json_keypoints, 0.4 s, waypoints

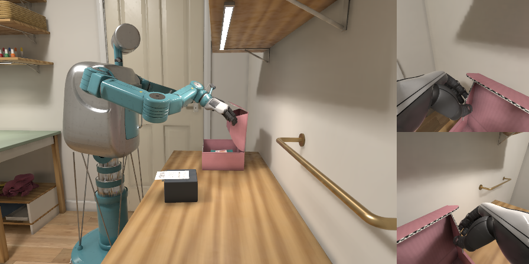R 640 -119 226, 59 33 -74, 47 -88 -1, 12, tips 15 33 125, 21 60 126, 4 60 125. L 635 106 226, 60 -30 -74, -43 -90 2, 13, tips 15 -33 124, 22 -61 125, 4 -60 125. Base. Camera 551 -1184 378, -6 98 -19, 100 6 0
{"right": {"points": [569.0, -158.4, 314.5, 632.0, -105.1, 226.0, 647.3, -133.4, 225.6], "thumb": [15.4, 32.9, 124.6], "index": [20.8, 59.8, 126.0], "middle": [4.3, 60.4, 125.3]}, "left": {"points": [562.6, 142.5, 314.6, 628.2, 91.4, 226.5, 642.2, 120.8, 226.0], "thumb": [15.1, -32.8, 124.2], "index": [21.6, -60.7, 125.3], "middle": [3.8, -60.0, 124.9]}, "base": [0.0, 0.0, 0.000]}

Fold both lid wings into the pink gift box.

{"right": {"points": [558.4, -158.1, 308.2, 625.8, -105.4, 222.7, 640.2, -132.2, 222.9], "thumb": [15.3, 32.9, 124.3], "index": [20.8, 56.9, 125.0], "middle": [4.3, 60.2, 125.2]}, "left": {"points": [551.9, 141.1, 308.4, 621.8, 91.2, 223.3, 635.0, 118.7, 223.5], "thumb": [15.8, -33.0, 125.0], "index": [20.8, -57.0, 124.4], "middle": [3.8, -59.3, 124.7]}, "base": [0.0, -0.1, 0.000]}
